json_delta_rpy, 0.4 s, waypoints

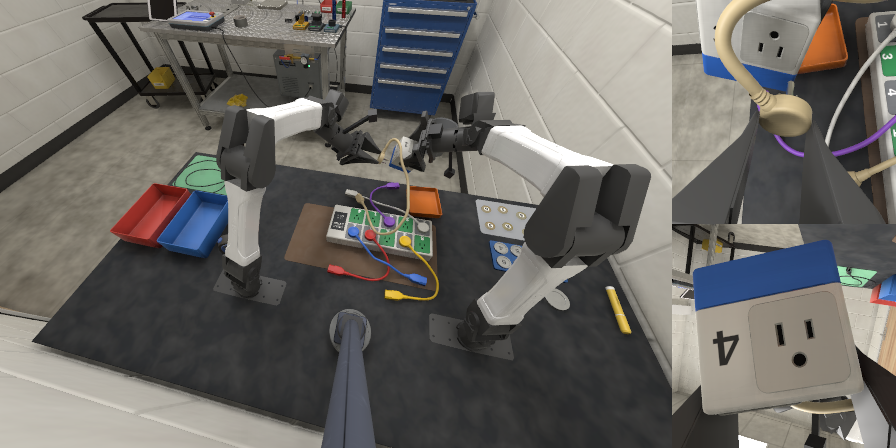R 494 -72 190, 26 87 -41, -93 11 -35, 71. L 478 11 176, 11 -76 -64, -95 11 -29, 33. Camera -91 15 633, 54 12 -83, 21 -98 0

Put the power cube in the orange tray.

{"right": {"position": {"x": -0.4, "y": 0.3, "z": 0.2}, "rotation": {"roll": 0.2, "pitch": 0.2, "yaw": -0.3}, "grip": 0.84}, "left": {"position": {"x": 4.5, "y": -1.5, "z": 12.2}, "rotation": {"roll": -0.5, "pitch": -2.0, "yaw": -0.2}, "grip": 0.32}}
